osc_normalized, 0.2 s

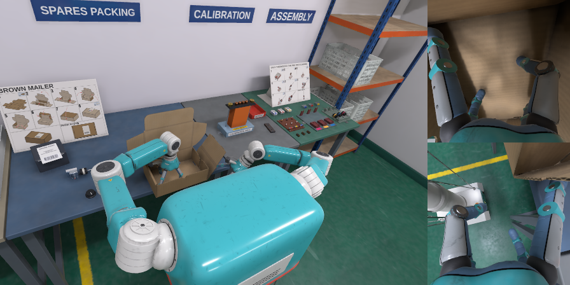R 353 -207 799, 12 52 -85, 54 -75 -38, 58, tips 0 -36 123, 93 0 112, 0 36 123, -95 0 109. L 481 32 794, 1 -2 -100, 77 64 -1, 79, tips 0 46 123, 96 0 109, 0 -46 123, -91 0 113. Base. Camera -255 329 1663, 64 -45 -63, -48 -87 14

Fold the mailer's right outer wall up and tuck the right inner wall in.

[0.019, 0.016, 0.042, 0.126, 0.028, 0.130, 0.07, 0.000, 0.000, 0.000, 0.010, 0.000, -0.015, 0.000, 0.000, 0.000, 0.000, 0.000, 0.000, 0.000, 0.000, 0.000, 0.000, 0.000, 0.000, -0.28, 0.000, 0.000, 0.000, 0.000, 0.000, 0.000, 0.000, 0.000, 0.008, 0.000, 0.000, 0.000, 0.000, 0.000, 0.000]
